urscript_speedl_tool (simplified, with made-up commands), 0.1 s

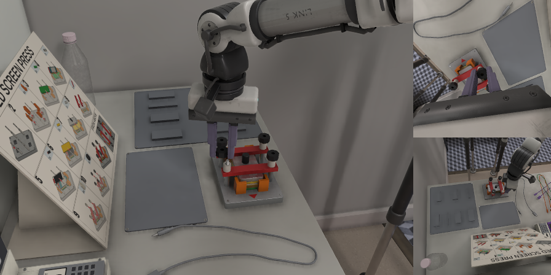R 28 409 550, 0 100 0, -99 0 14, 21. Base. Camera 1268, 0 57 82, 100 0 0

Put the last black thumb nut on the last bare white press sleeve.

speedl(in_tool([-0.032, -0.033, -0.007, 0.01, -0.02, -1.24]), a=5)
rq_move(224)
set_base([0.000, 0.000, 0.00])
